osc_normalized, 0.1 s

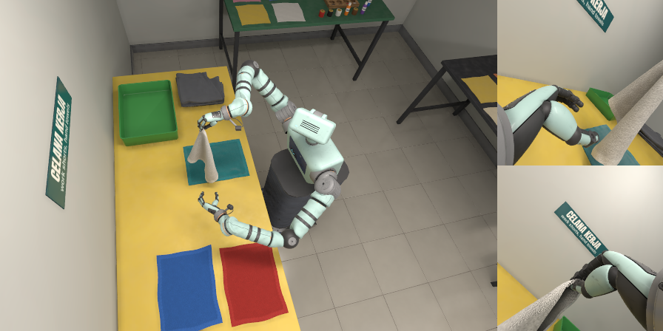R 578 -167 467, 57 -8 -82, 81 -11 57, 0, tips 13 35 104, 18 42 106, 3 42 106. L 619 35 211, -33 -91 -25, -94 34 -1, 50, tips 13 -8 104, 17 -71 105, 4 -71 105. Base. Camera 776 601 1532, -26 -43 -87, -92 38 9

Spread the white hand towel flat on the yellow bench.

[0.000, 0.000, 0.000, 0.000, 0.000, 0.000, 1.00, 0.000, 0.000, 0.000, 0.000, 0.000, 0.000, 0.000, 0.000, 0.000, 0.000, 0.000, 0.000, 0.000, 0.000, 0.000, -0.24, 0.000, 0.000, 0.000, 0.000, 0.000, 0.000, 0.000, 0.000, 0.000, 0.000, 0.000, 0.000]
